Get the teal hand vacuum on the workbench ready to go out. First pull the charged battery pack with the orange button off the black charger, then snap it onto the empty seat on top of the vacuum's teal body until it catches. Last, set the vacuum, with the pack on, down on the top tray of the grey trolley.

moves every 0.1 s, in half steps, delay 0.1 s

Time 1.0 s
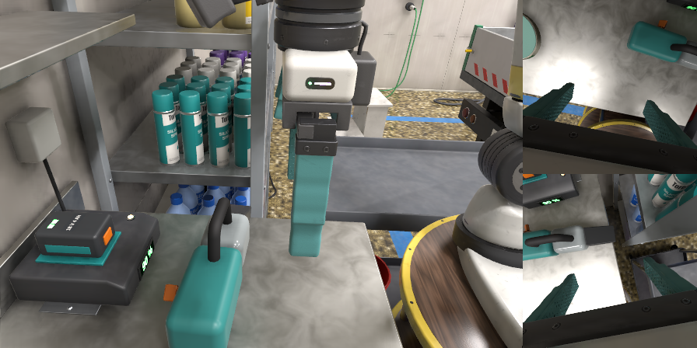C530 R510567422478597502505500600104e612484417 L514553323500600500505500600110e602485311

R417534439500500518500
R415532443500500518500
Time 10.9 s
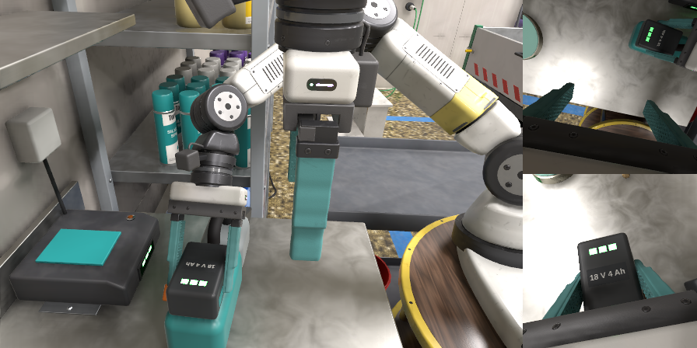C530 R483609350493581441401500512072e554528443 L514553323500600500505500600110e602485310

R503496500504500499528
R504498502
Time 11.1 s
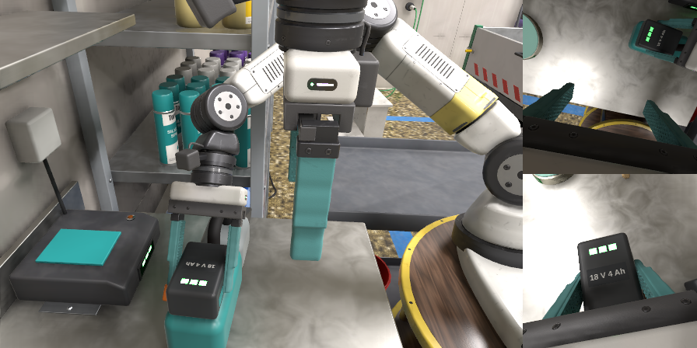C530 R483609350492581441401500513072e554528443 L515553323500600500505500600110e602485310

R503498503
R503498503
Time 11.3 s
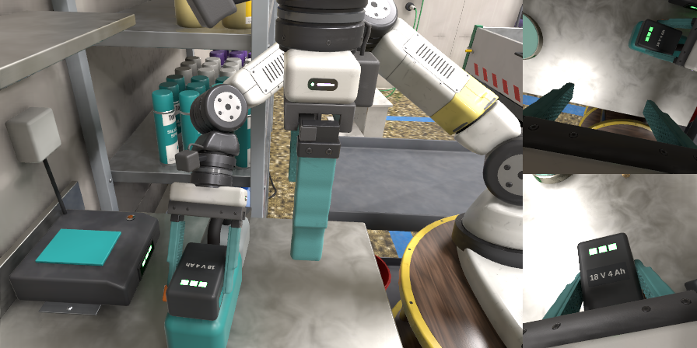C530 R483609350493581442401500512072e554528443 L515553323500600500505500600110e602485310

hold
R503500503
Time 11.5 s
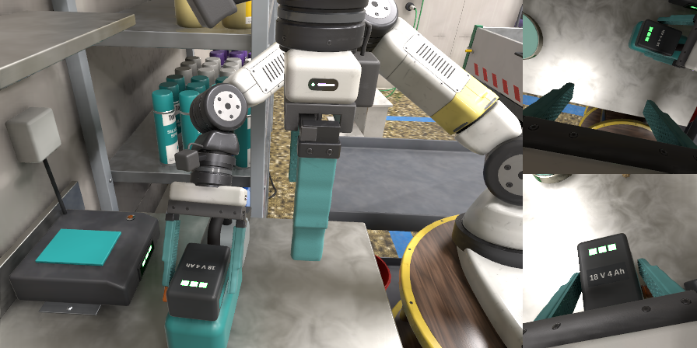C530 R483609350493581442401500512100e554527442 L515553323500600500505500600110e602485310

R503498510507500499500
R505496519514500499500
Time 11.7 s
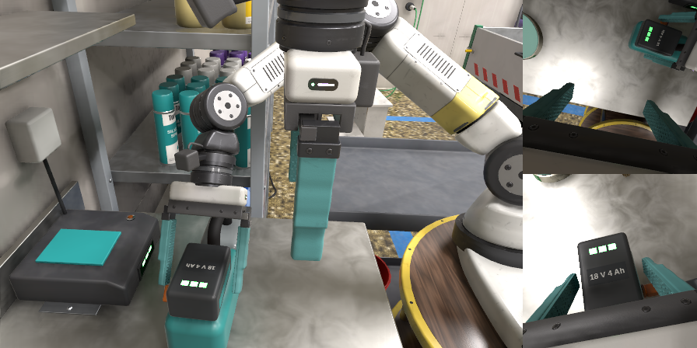C530 R483609351493582443401500513100e554526442 L515553323500600500505500600110e602485310

R506494526523500497500
R506494536530500496500
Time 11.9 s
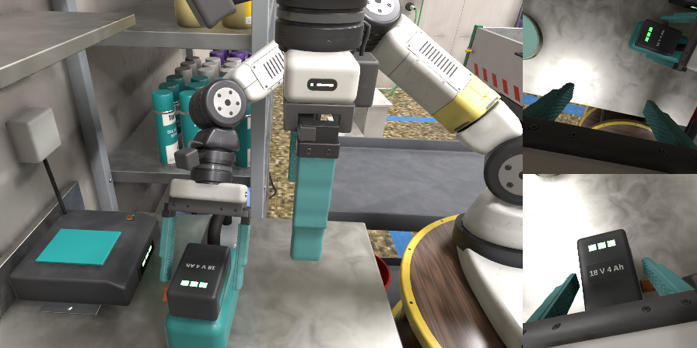C530 R483608353493586449401500512100e555523439 L515553323500600500505500600110e602485310

R508494542533500496500
R508496545535500495500
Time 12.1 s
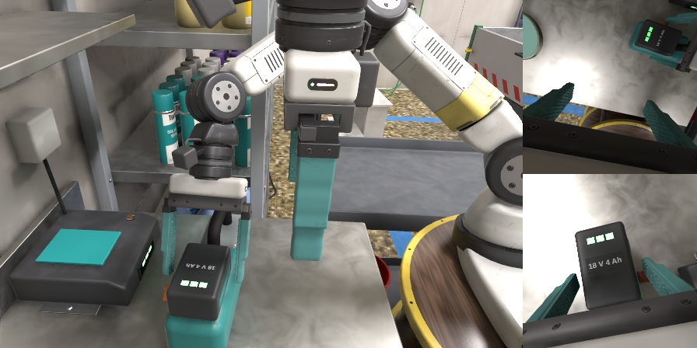C530 R484608358495591459401500513100e556519434 L515553323500600500505500600110e602485310

R508500545535500495500
R507504543536500497500
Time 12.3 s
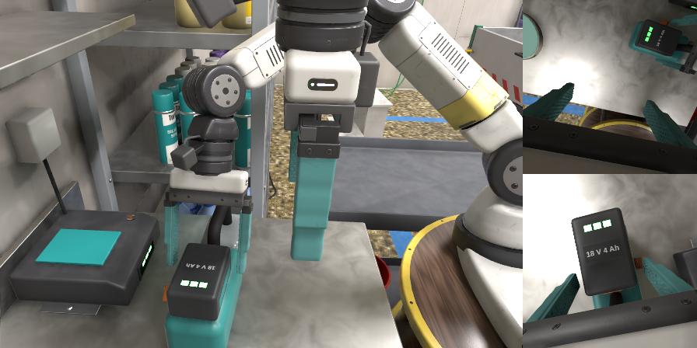C530 R485608362497596471401500512100e556517429 L515553323500600500505500600110e602485310

R507506543534500498500
R508508538530500496500
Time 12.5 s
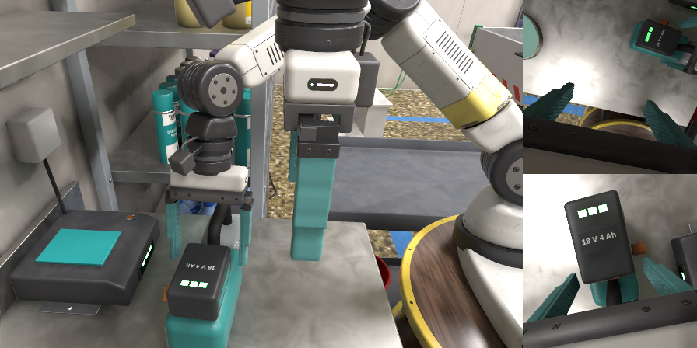C530 R485608367498599484401500513100e556515425 L515553323500600500505500600110e602485310

R506508529523500497500
R504506520517500499500
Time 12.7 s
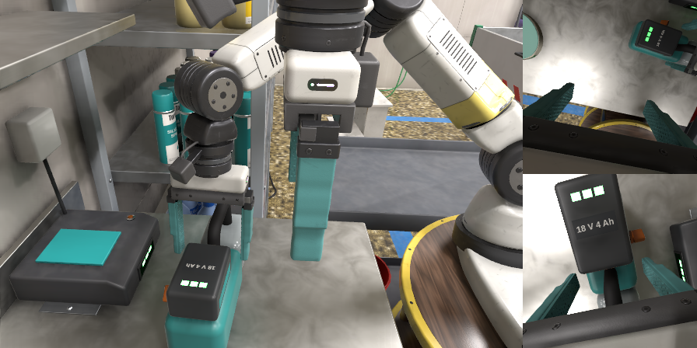C530 R486609371499600494401500513100e556514422 L515553323500600500505500600110e602485310

hold
hold
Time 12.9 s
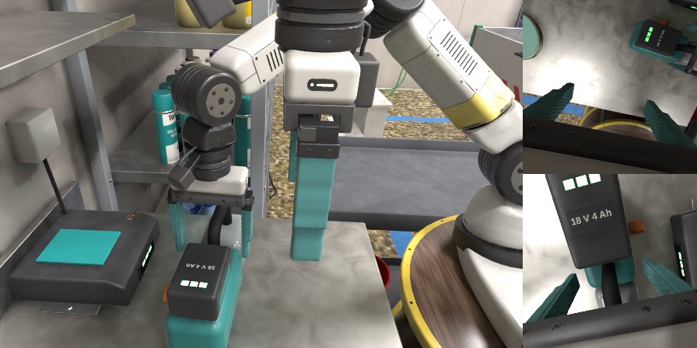C530 R486610373500600500401500512100e555514421 L515553323500600500505500600110e602485310

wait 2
R503500500
R503502500
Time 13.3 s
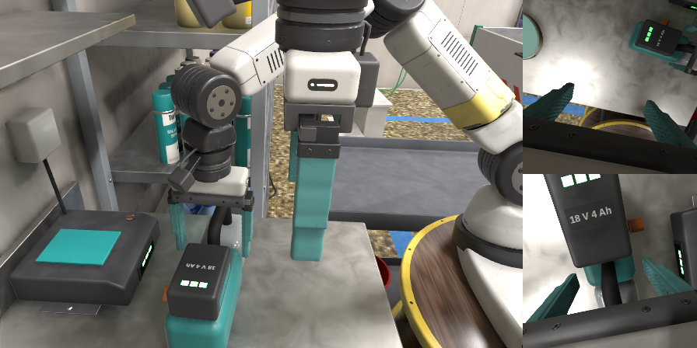C530 R486610373500600500401500512100e555514421 L515553323500600500505500600110e602485310

hold
hold
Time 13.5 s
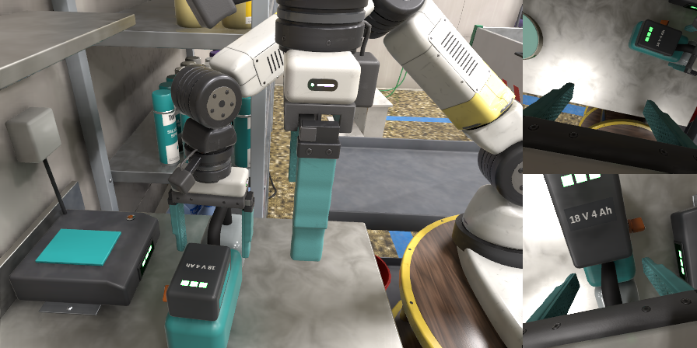C530 R486610373500600500401500513100e555514421 L515553323500600500505500600110e602485310

hold
R503498500500500500460
R503498500500500500460
R502498499500500500460
hold
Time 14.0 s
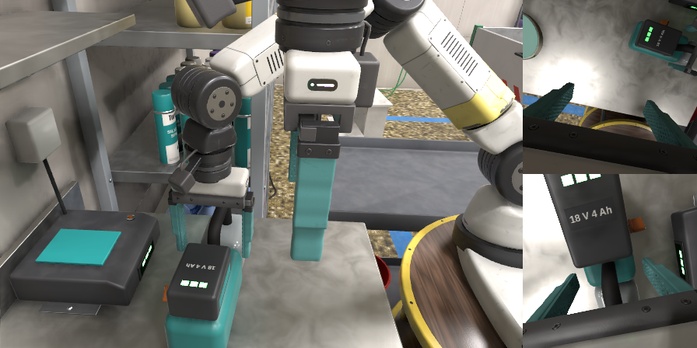C530 R486610373500600500401500513094e555514421 L515553323500600500505500600110e602485310

R503500500500500500460
R501500502500500500460
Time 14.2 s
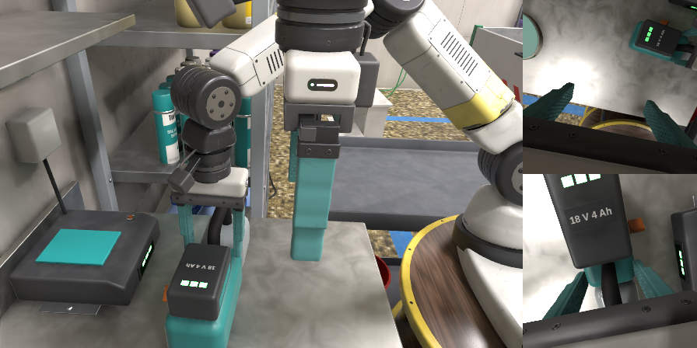C530 R486610373500600500401500512060e555514421 L515553323500600500505500600110e602485310

R501498502500500500460
R503498500500500500460
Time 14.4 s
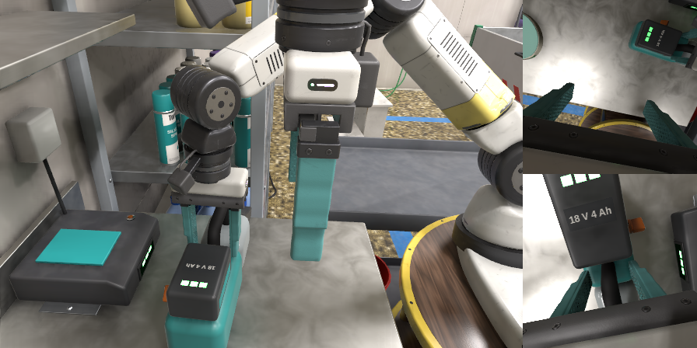C530 R486610373500600500401500512060e555515421 L515553323500600500505500600110e602485310

R503498500500500500460
R503498500500500500460
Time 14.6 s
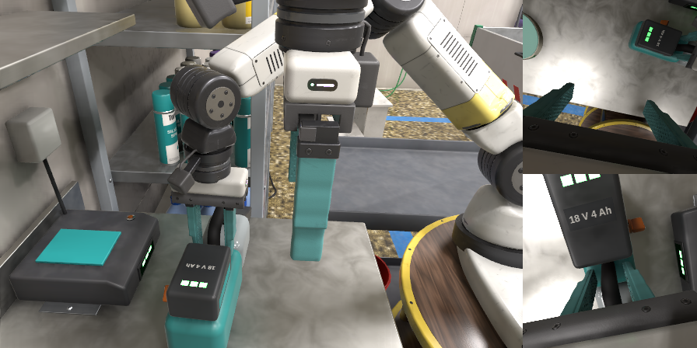C530 R486610373500600500401500513022e555515421 L515553323500600500505500600110e602485310

R500498500500500500478
hold
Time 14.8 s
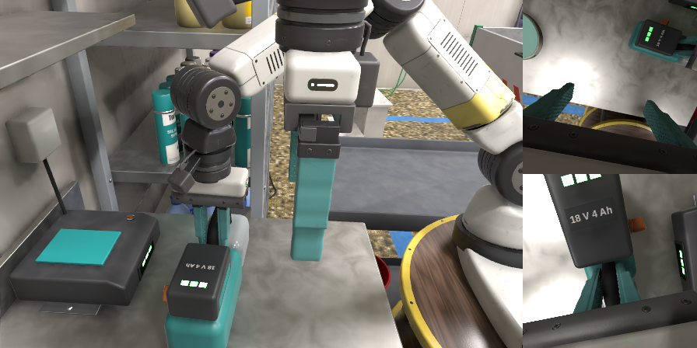C530 R486610373500600500401500512022e555515421 L515553323500600500505500600110e602485310

hold
hold
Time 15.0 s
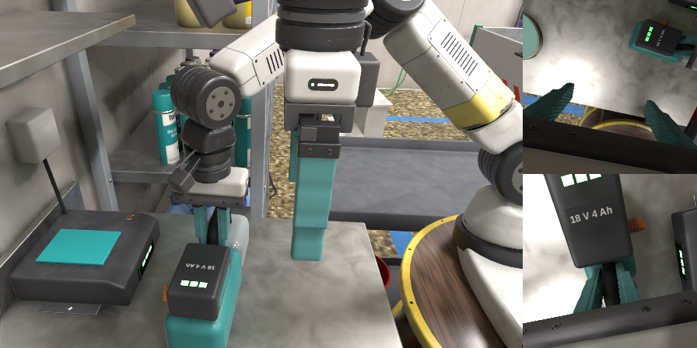C530 R486610373500600500401500512022e555515421 L515553323500600500505500600110e602485310

R503486500
R503466500
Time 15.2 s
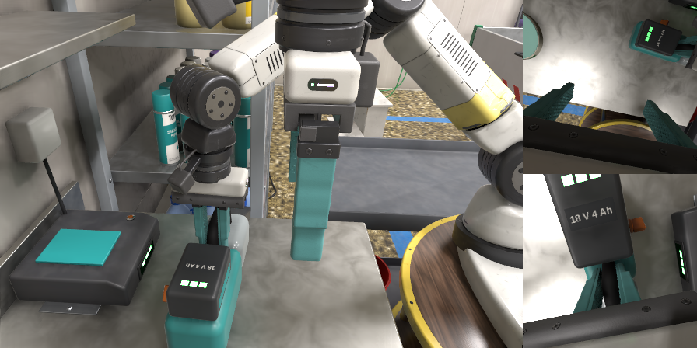C530 R486610373500600500401500512022e555514421 L514553323500600500505500600110e602485310

R509436508500504500500e518484506
R521414519497510503500
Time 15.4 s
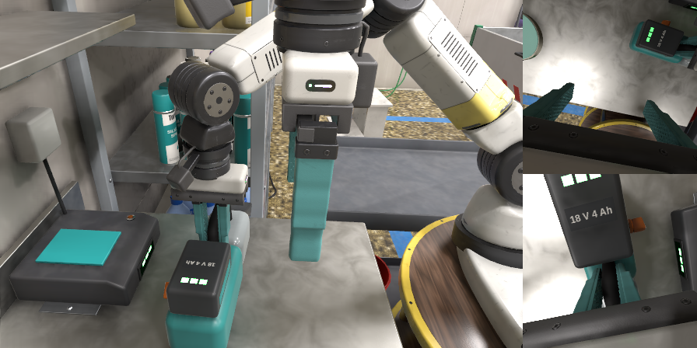C530 R487605374501600501401501514022e557513421 L514553323500600500505500600110e602485310

R540422542497518503500
R559442563498526501500
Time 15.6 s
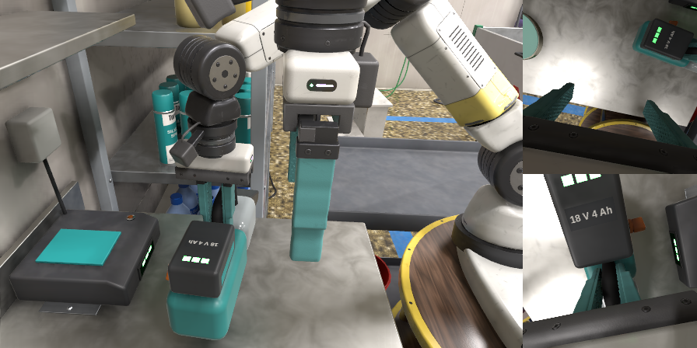C530 R491598378500600500402500520022e563508423 L515553323500600500505500600110e602485310

R572468578498530501500
R575484583498532501500
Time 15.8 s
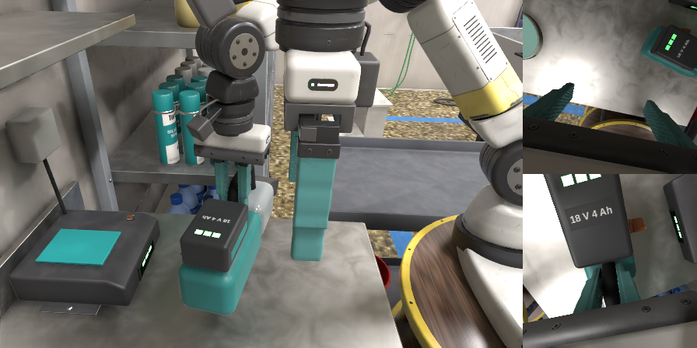C530 R498595387500600500405500532022e573501427 L515553323500600500505500600110e602485310

R575490583500532500500
R576492580500530500500
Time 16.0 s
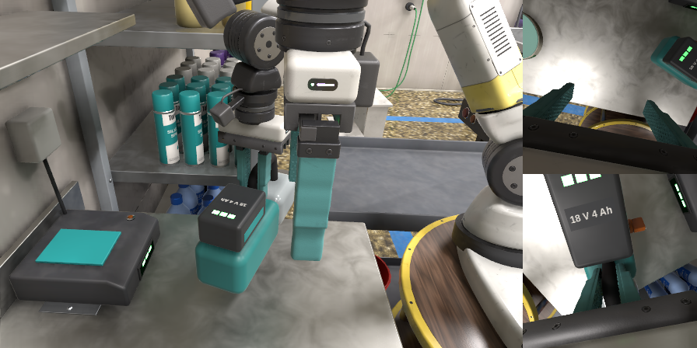C530 R506595396500600500410500543022e583496428 L515553323500600500505500600110e602485310

R574492582498530501500
R575492583498530501500
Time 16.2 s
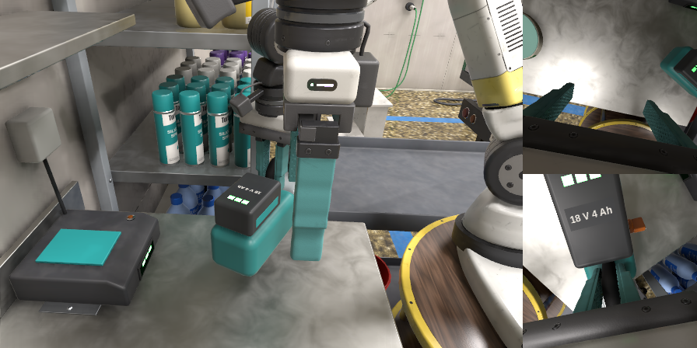C530 R514595405500600500415500553022e592492428 L515553323500600500505500600110e602485310

R575494583500528500500
R574496582500528500500
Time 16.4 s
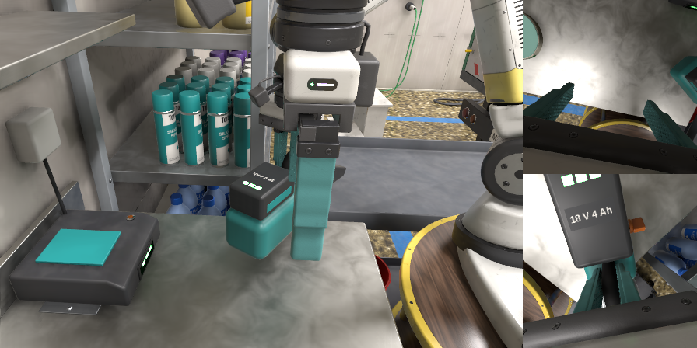C530 R523596414500600500422500562022e601489426 L515553323500600500505500600110e602485310

R574496582500528500500
R574496582501528502500
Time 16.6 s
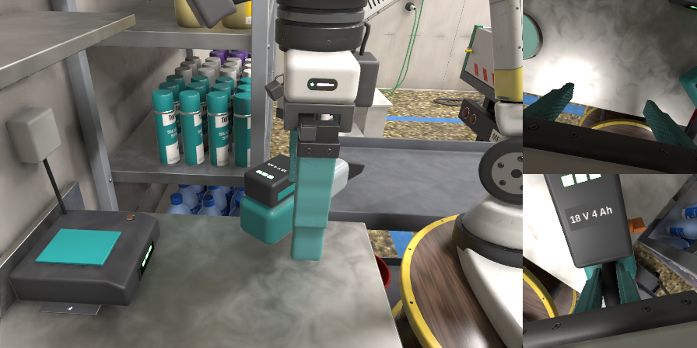C530 R531597423500600500429500571022e609486424 L515553323500600500505500600110e602485310

R574496582501526502500
R574498582500526500500
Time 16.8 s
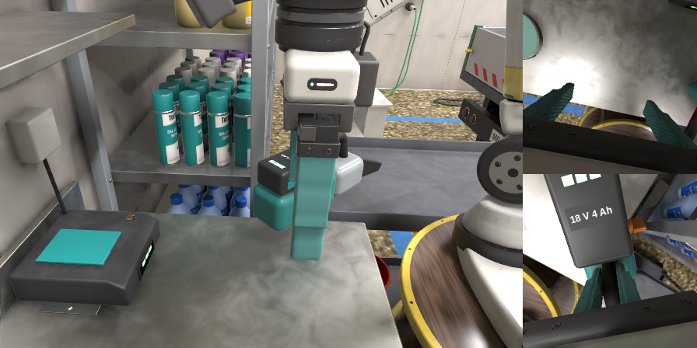C530 R539597432500600500437499577022e615485420 L515553323500600500505500600110e602485310

R575498583500526500500
R573500583498526501500
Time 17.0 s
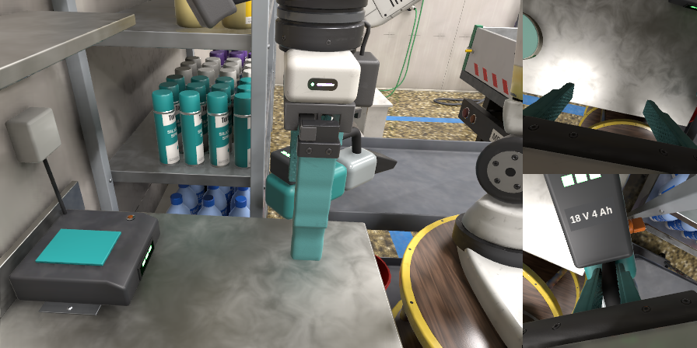C530 R547598441500600500445500583022e618484418 L515553323500600500505500600110e602485310

R573500583500526503500
R574500582501524502500
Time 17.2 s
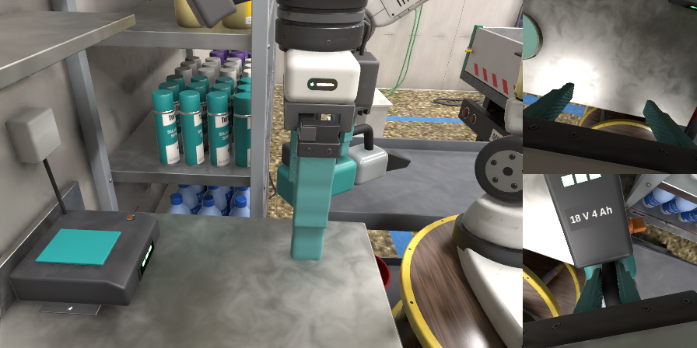C530 R555600451500600500454500589022e621484416 L515553323500600500505500600110e602485310

R573500580500524500500
R574502582498524501500
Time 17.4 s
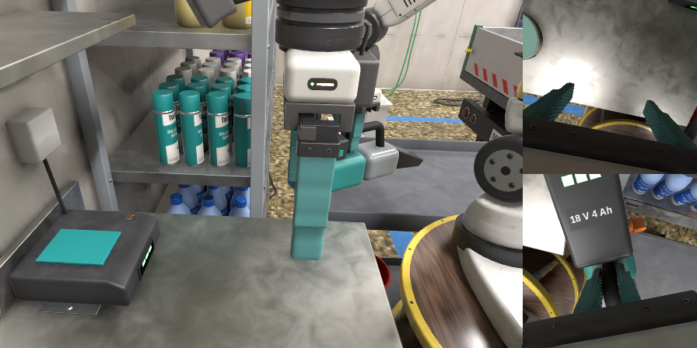C530 R563601460501600500462500592022e622484416 L515553323500600500505500600110e602485311

R573502583500522503500
R573502583501522502500
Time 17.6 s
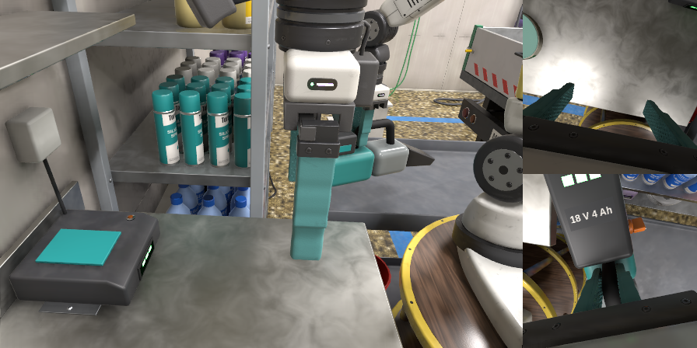C530 R571602469500600500470500595022e622484418 L515553323500600500505500600110e602485311

R571504581501522502500
R571504581500522503500
